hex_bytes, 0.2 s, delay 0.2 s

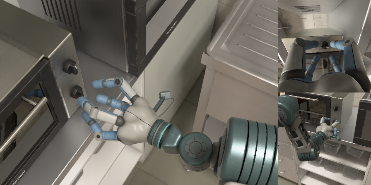R -114 753 469, -85 7 52, -35 67 -65, 55, tips 0 -37 157, 37 0 157, 0 37 157, -37 0 157. Camera 1751, -1 84 55, 100 1 0

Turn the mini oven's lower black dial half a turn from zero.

7E17E36FC7A284A802A89800800800800800800800800800800800800
